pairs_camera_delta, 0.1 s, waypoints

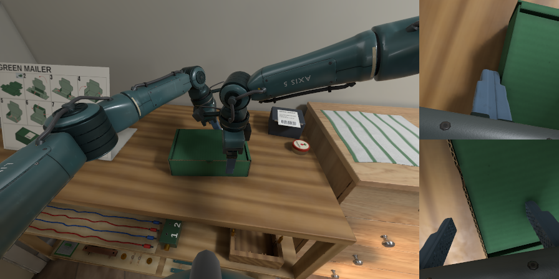R 55 47 497, -1 70 71, 2 -71 70, 87. L 30 -37 622, 38 66 64, -1 70 -71, 0. Base. Head -1 39. Camera 422, 0 -78 -62

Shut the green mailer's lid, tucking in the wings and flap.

R: position x=+0 y=+3 z=+0 rotation rx=-0.8 ry=+0.0 rz=-0.1 grip=-1 | L: position x=+0 y=+0 z=+0 rotation rx=+0.3 ry=+0.3 rz=+0.2 grip=+1 | base forward=+0 left=+0 turn_left=+0.0 | head pan=+0.1 tilt=+0.0
